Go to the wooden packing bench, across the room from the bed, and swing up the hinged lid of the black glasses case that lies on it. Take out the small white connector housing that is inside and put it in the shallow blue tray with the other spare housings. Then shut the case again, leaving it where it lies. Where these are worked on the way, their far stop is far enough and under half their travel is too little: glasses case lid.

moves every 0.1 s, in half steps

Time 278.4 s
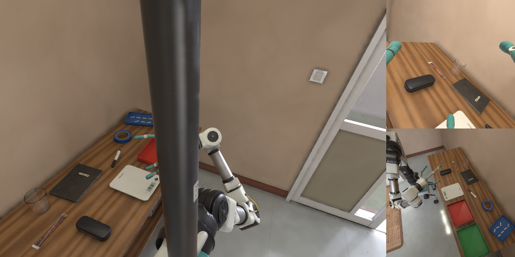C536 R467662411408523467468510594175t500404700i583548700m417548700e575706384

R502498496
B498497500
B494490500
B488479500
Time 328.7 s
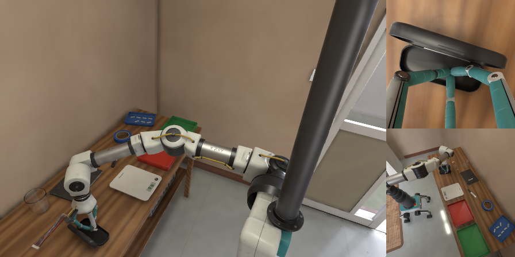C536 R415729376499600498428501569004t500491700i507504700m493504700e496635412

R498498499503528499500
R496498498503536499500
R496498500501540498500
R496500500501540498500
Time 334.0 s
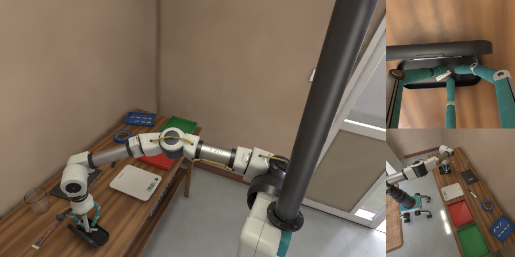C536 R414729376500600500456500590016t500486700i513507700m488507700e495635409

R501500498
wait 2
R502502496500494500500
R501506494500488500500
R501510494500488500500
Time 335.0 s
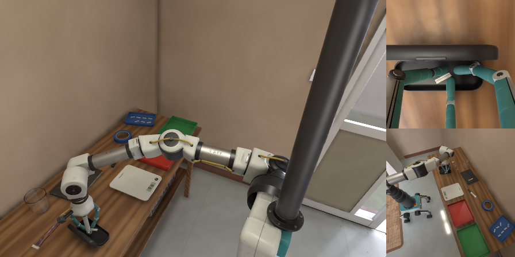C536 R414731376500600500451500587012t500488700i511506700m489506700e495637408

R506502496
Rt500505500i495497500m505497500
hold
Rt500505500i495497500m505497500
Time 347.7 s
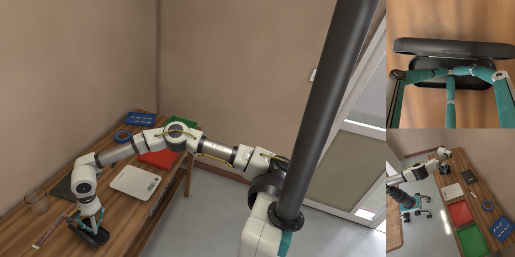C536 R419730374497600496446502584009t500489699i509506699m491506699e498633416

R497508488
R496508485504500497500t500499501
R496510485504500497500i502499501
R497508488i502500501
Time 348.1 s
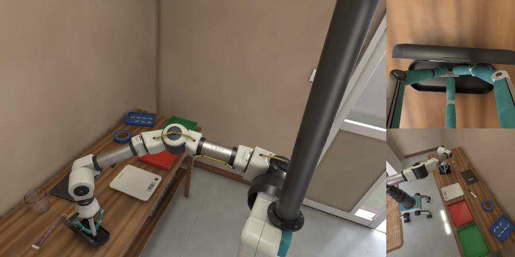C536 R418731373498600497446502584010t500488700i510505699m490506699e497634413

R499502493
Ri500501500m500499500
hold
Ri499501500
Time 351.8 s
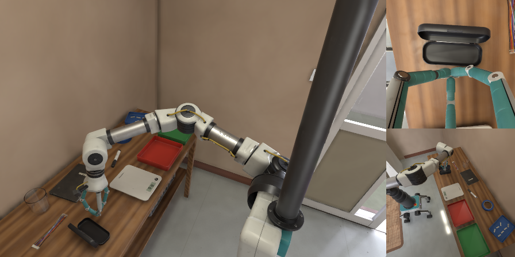C536 R423709380492599486445507583002t500495699i505503699m490506699e507621431

hold
hold
B502498500
B507492500
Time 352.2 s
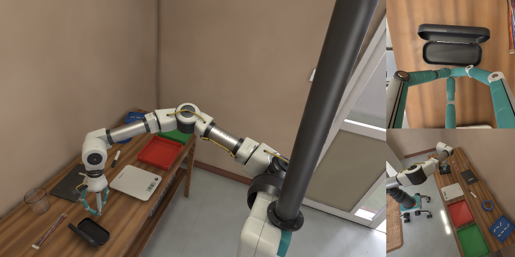C536 R423708380492599486445507583002t500495699i505503699m490506699e507621431

B515483500
B523473500
B530464500
B536457500
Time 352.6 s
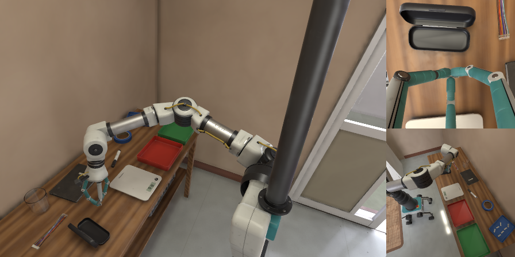C536 R420709395492599487445507583002t500495699i505503699m490506699e505621444

B541452500
B544449500
B545448500
B545448500
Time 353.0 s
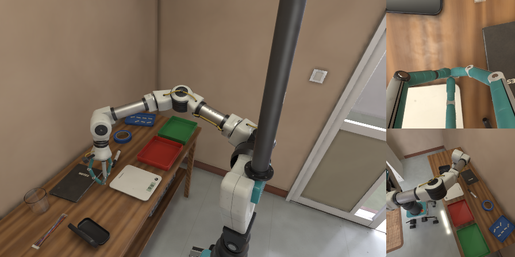C536 R415708423492599486445507583002t500495699i505503699m490506699e500621471

B544450499
B542453499
B537457500
B531464500
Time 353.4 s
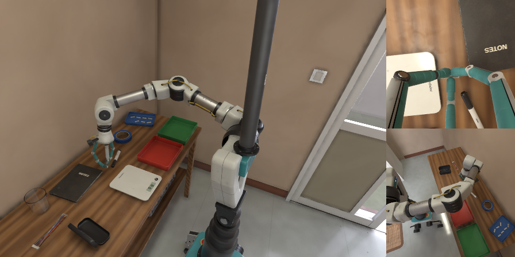C536 R411709445492599486446508583002t500495699i505503699m490506699e495621496

B524472500
Rm508493497 B517481500
B509490500
hold
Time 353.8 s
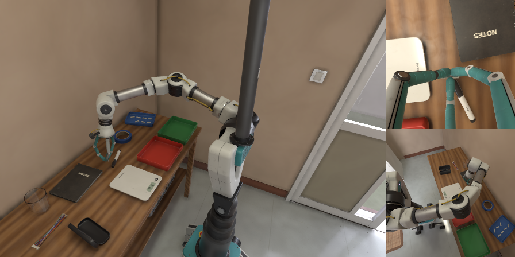C536 R408709457492599486445508583002t500495699i505503699m490505699e492621506

Rm509495497
hold
hold
hold
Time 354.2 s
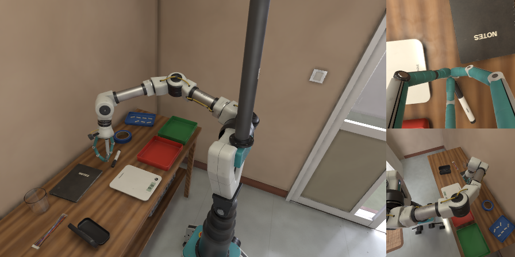C536 R408709456492599486446507584002t500495699i505503699m490506699e492621506

hold
hold
hold
hold
R503490544504508506500
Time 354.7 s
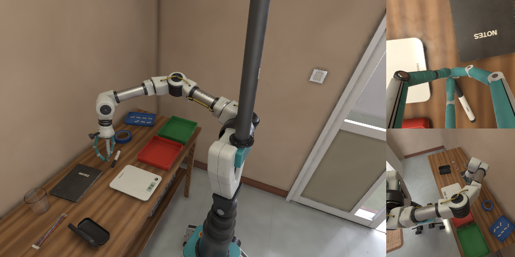C536 R408708456492599486445507584002t500495699i505503699m490506699e493621507

R509484588509514513500
R511478630510522520500
R514476642511524523500
R512480641511524523500
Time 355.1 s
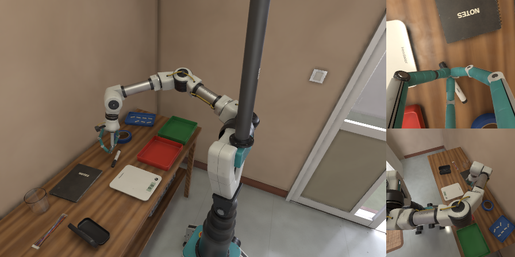C536 R409706473482598492453499588002t500495699i505503699m490506699e501617517

R511482638514524522500e572472563
R511486634514524522500
R511486630514524522500
R511490625514526522500
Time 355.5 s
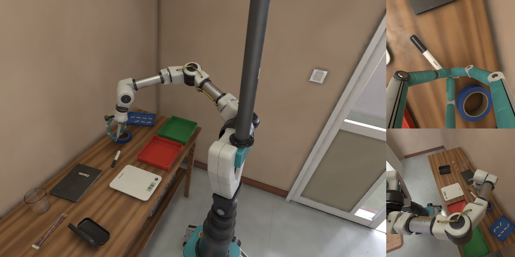C536 R410704495470595501466488593002t500495699i505503699m490506699e512613527

R510490622514526522500
R510494618514526522500
R510494613514524522500e549494532
R510496609513522519500e542498527
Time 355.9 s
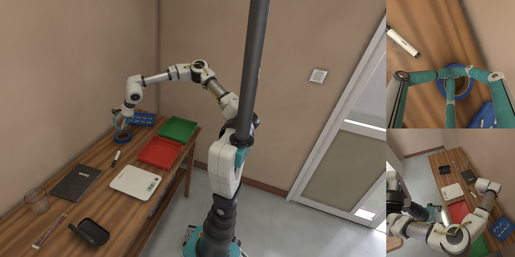C536 R410703515460591513481478596002t500495699i505503699m490506699e521611533

R507498605510522516500e536498522
R506500603505520507500
R504500602502518501500
R503504599497514496500
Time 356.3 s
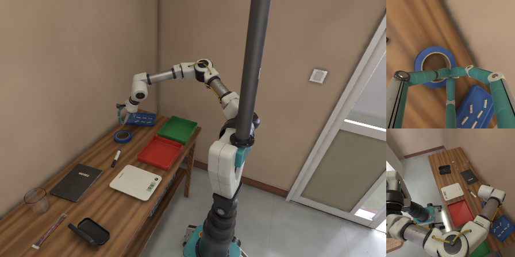C536 R411702531456587520492474596002t500495699i505503699m490506699e526611536

R504508597495514496500
R504510597495514496500
R503512595496514494500
R503514590496514494500
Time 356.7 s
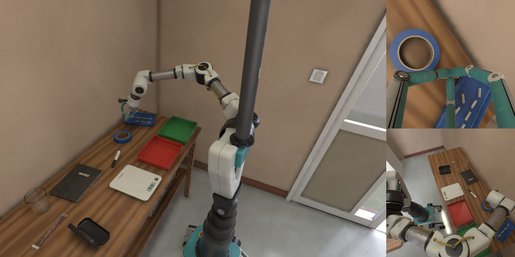C536 R412704549460589522500477597002t500495699i505503699m490506699e527616538

R502518588496514494500
R503522586495514496500
R504522584495514496500
R503526581495514496500
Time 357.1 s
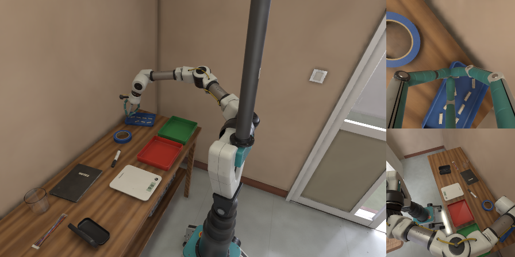C536 R412708563465591522506479598002t500495699i505503699m490506699e525622538

R503526577496514494500
R505530573498514495500
R504532571498514495500m508493497
R503534568498514495500
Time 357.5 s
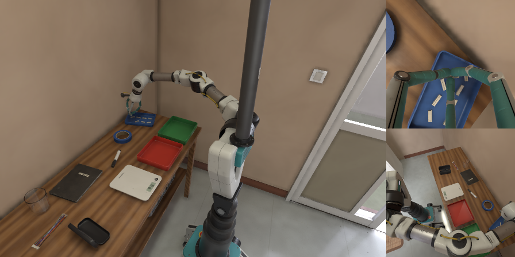C536 R413713575470593522513481597002t500495699i505503699m490506699e521629536

R502534561495514496500
R502526543497510496500m509496497
R503514521
hold
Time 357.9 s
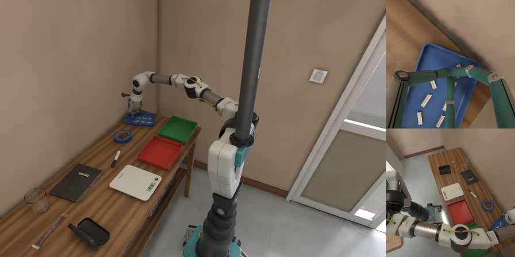C536 R413718584473594521518483597002t500495699i505503699m490506699e515636533

hold
R504496497
hold
R503506495
R503524495
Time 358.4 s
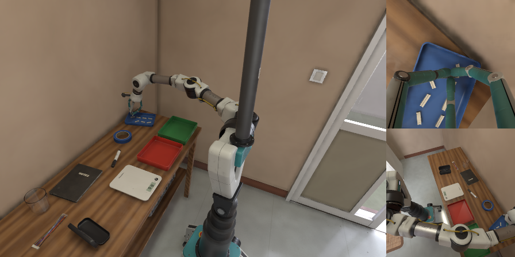C536 R413718584473594522519483597002t500495699i505503699m490506699e515636533

R502540492
R501548494
R503546495
R503538495m508494497
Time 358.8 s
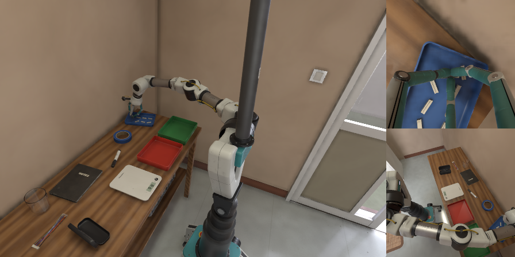C536 R413726584474594522519483597002t500495699i505503699m490506699e514640532

R503530495
R503524495
R502516496
hold
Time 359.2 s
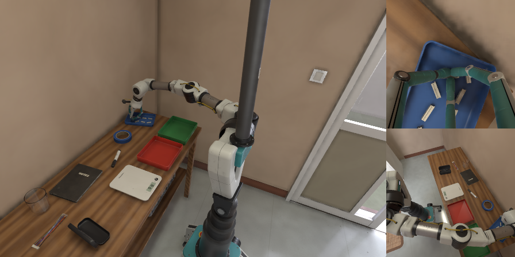C536 R413730583473594522519483597002t500495699i505503699m490506699e513642532

hold
hold
Rm509495497
Rt500502499i496498498m506497498
